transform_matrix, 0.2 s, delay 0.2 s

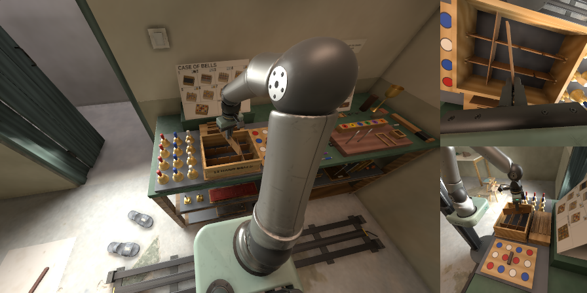R 479 5 184, 0 0 -100, -33 94 0, 2. Camera 7 136 703, 62 -12 -77, -18 -98 0
matrix: -0.944 -0.329 0.002 0.479 -0.329 0.944 -0.001 0.005 -0.002 -0.002 -1.000 0.184; gripper: 0.002

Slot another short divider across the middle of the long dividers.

matrix: -0.986 -0.164 -0.005 0.460 -0.164 0.986 0.000 0.005 0.005 0.001 -1.000 0.184; gripper: 0.000
